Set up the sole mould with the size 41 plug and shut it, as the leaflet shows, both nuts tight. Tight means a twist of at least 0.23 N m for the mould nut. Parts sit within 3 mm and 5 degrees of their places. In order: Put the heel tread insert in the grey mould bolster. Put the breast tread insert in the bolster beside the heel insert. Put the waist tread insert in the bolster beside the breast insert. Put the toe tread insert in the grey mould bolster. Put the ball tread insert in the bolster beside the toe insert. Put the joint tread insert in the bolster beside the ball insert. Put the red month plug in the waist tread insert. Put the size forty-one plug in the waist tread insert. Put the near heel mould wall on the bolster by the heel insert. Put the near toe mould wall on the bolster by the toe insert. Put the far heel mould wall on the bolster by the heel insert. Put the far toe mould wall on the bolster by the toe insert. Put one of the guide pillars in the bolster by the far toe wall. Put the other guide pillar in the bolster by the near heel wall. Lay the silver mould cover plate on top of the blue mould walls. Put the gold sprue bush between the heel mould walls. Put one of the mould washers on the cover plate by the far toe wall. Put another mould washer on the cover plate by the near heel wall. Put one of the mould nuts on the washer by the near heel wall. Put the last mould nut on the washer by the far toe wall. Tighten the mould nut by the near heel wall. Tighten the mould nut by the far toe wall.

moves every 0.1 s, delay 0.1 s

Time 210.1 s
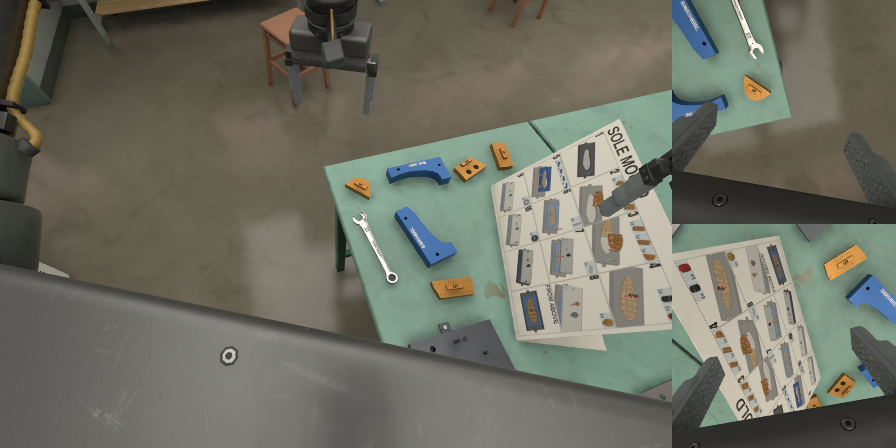C561 R610591305500600500402500518110e638493253 L498592360500600499402500518110e442512335 E511561

B540500499
B526500500
B512500499
B502500491
B499500475
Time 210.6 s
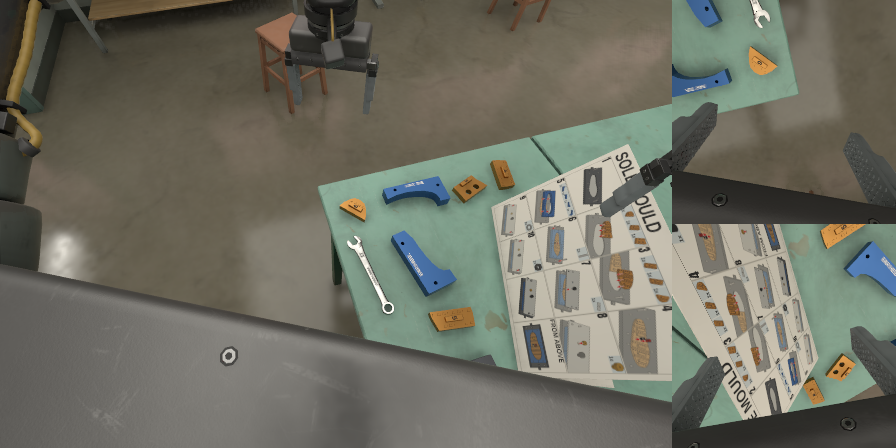C561 R610591305500600499402500518110e638493256 L498592360500600499402500518110e442512337 E511561

L501498496 B499500457
R503501499 B500500444
R504502501 B500500437
L503501501 B500500436
B500500439
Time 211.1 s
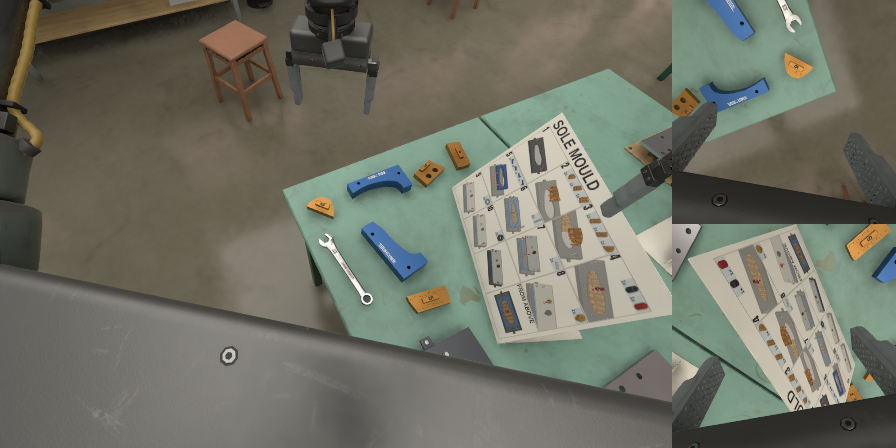C560 R610591305500600500402500518110e638493256 L499592360500600500402500518110e442513338 E511561

B500500449
L497499499 B500500464
B500500482
R498500503 L497501502
R497500503 L497501502
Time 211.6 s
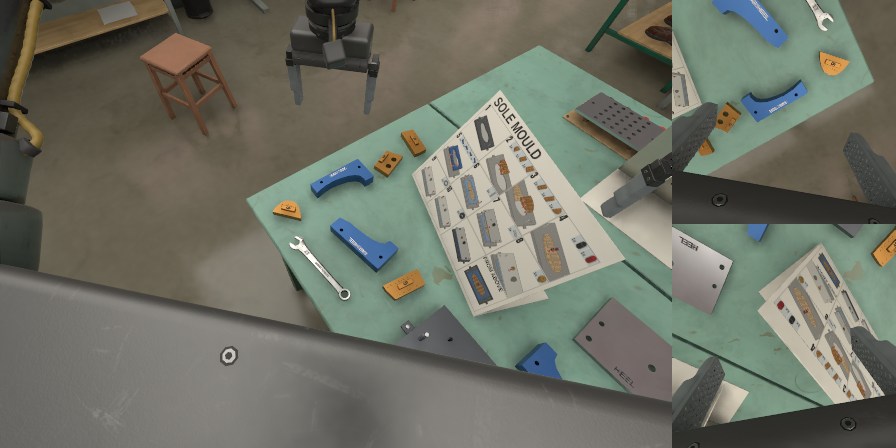C560 R610591305500600500402500518110e638493257 L498591361500600500402500518110e442513339 E511561

hold
hold
R501500499
hold
hold
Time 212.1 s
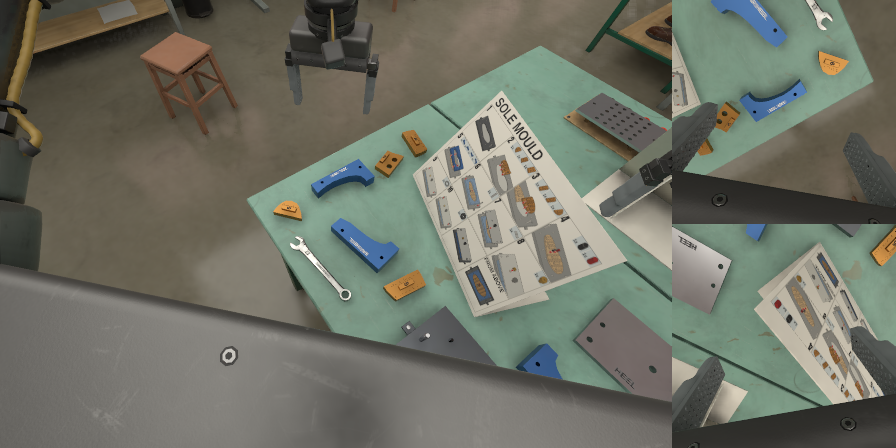C560 R610591305500600500402500518110e638493257 L498591361500600500402500518110e442513339 E511561

hold
hold
hold
hold
E488500
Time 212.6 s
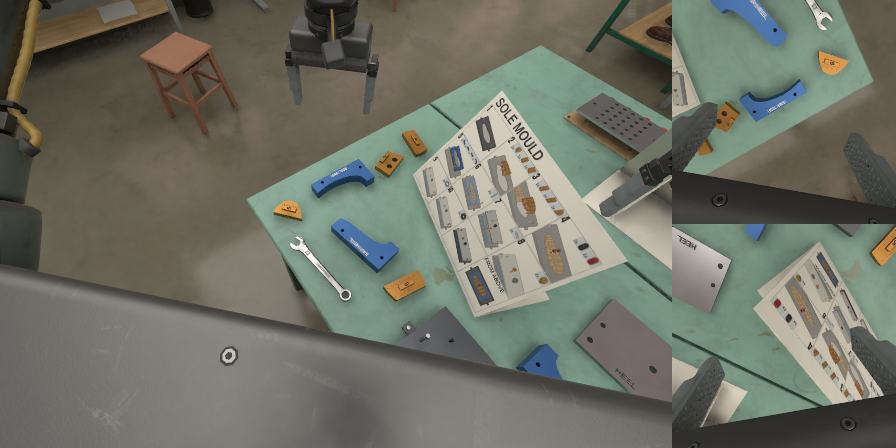C560 R610591305500600500402500518110e638493257 L498591361500600500402500518110e443513339 E511561

E462498
E429497
E399496
E382495
E383495
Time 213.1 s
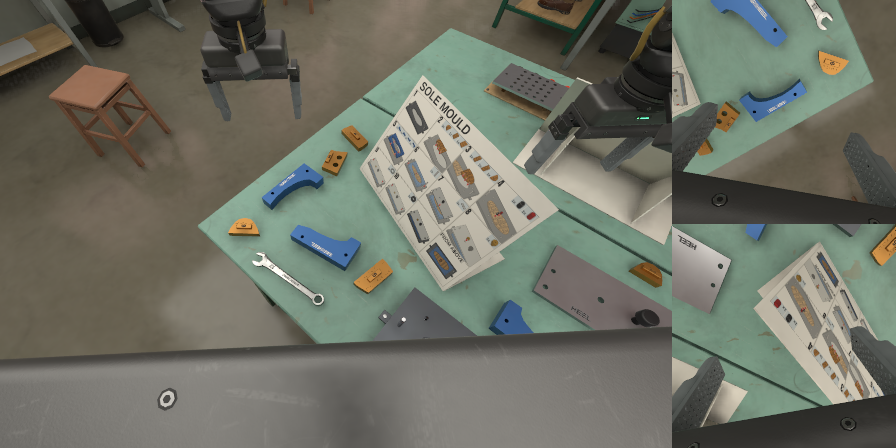C559 R576591340500600500402500481110e621493305 L453592350500600500402500481110e408513310 E490560

E402496
E435497
hold
hold
hold
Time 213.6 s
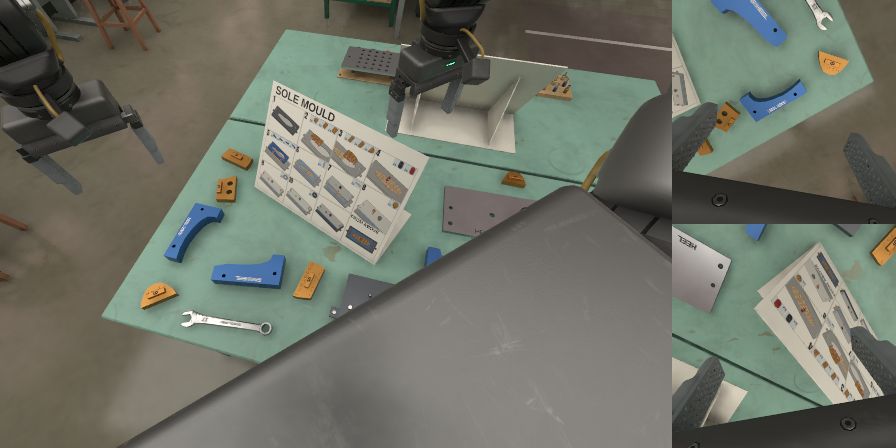C559 R536592359500600500414500448110e589494341 L416592326500600500414500449110e388513273 E470559

hold
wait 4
R502499501500501500500
R505498503501502500500
R509496506502503501500
R512495507502505501500e512499492
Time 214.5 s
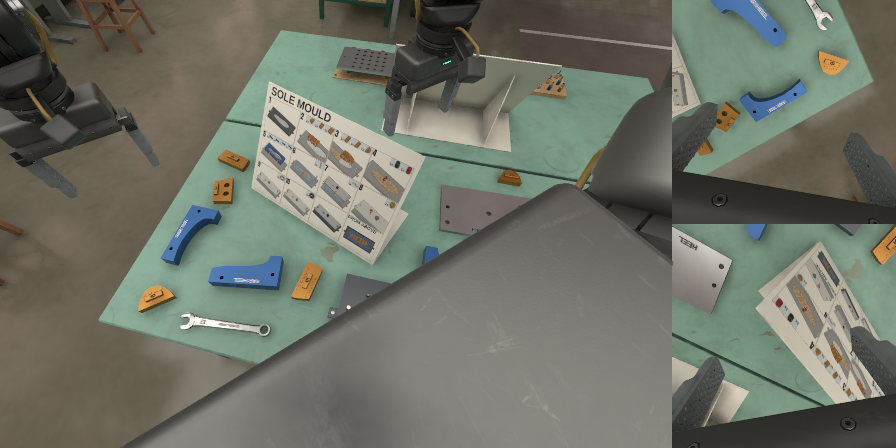C559 R536591360500600501414500449110e591494341 L415592326500600500415500448110e388513272 E469559

R515494508502506501500e514498490
R518493510502507502500e517498488
R521493511503508502500e521500487
R524493511503509502500e523502486
R527494511503510503500e526504484
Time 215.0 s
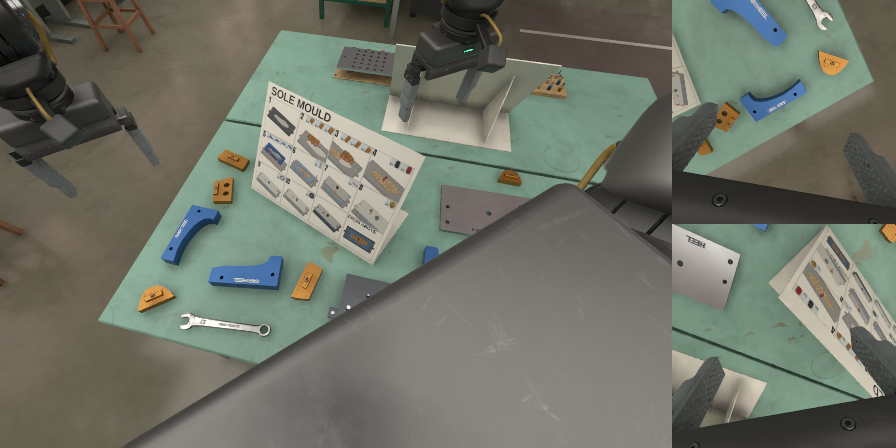C558 R545588365497600505409499460110e600494335 L415592326500600500415500448110e388513272 E469559

R529495510503511503500e528506483
R531496509503511504500e529508481
R531498508502511504500e530511481
R530500507502512505500e530515482
R530503505501512506500e530519482
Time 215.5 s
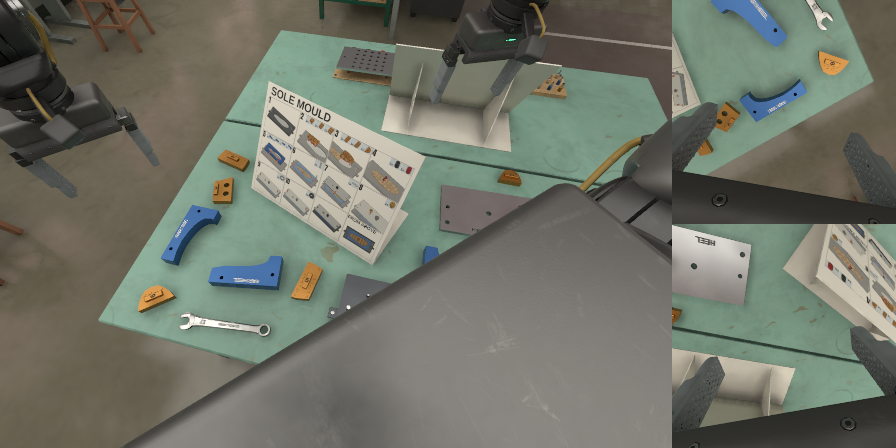C558 R558586369492599510403494476110e612497328 L415592326500600500415500448110e388513272 E469559

R529507504500512506500e530522483
R526511502499511507500e527525485
R523514500499510507500
R519518499498509508500
R513521499497508508500e522536492
